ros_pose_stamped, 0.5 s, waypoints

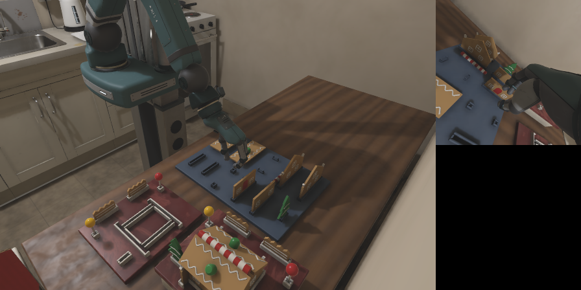R 48 575 968, 0 5 -100, 1 100 5, 24, tips 15 27 124, 24 66 125, 6 66 125. Base. Camera 491 941 1456, -58 -55 -61, -69 72 0
pose: {position: {x: 0.0477, y: 0.5751, z: 0.9676}, orientation: {x: -0.006, y: -1.000, z: -0.026, w: 0.003}}
gripper: {position: 0.0236}
thumb: {thumb_x: 0.0151, thumb_y: 0.0272, thumb_z: 0.1240}
index: {index_x: 0.0236, index_y: 0.0658, index_z: 0.1252}
middle: {middle_x: 0.0063, middle_y: 0.0659, middle_z: 0.1249}
base: {forward: 0.0000, left: 0.0000, turn_left: 0.000}

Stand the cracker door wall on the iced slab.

pose: {position: {x: 0.0466, y: 0.6199, z: 0.9546}, orientation: {x: -0.011, y: -1.000, z: -0.028, w: 0.006}}
thumb: {thumb_x: 0.0153, thumb_y: 0.0272, thumb_z: 0.1239}
index: {index_x: 0.0235, index_y: 0.0659, index_z: 0.1252}
middle: {middle_x: 0.0063, middle_y: 0.0660, middle_z: 0.1249}
